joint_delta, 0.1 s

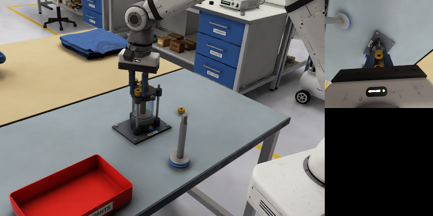R joints -43 32 90 0 58 -102, 483 395 164, 0 0 -100, 57 82 0, 25. Torso joints 480. Camera -327 716 611, 77 -39 -50, -41 -91 7

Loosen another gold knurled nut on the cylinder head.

R501503496503506183476
